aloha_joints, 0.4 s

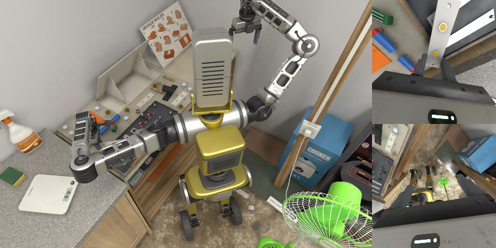R joints 164 43 -122 89 -39 115 -137, 317 -250 438, 0 0 -100, 0 -100 0, 110. L joints 67 115 -76 115 -85 79 -95, 239 517 81, 1 1 -100, -99 10 -1, 35. Torso joints 378. Base. Camera -552 229 1088, 61 -13 -78, -27 -96 -6
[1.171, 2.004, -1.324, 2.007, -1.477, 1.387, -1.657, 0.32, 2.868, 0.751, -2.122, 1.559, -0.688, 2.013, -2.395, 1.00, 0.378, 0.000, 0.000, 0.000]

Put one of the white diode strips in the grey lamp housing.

[1.206, 2.107, -1.374, 2.176, -1.489, 1.364, -2.215, 0.22, 2.869, 0.753, -2.122, 1.561, -0.688, 2.011, -2.394, 1.00, 0.379, 0.000, 0.000, 0.000]
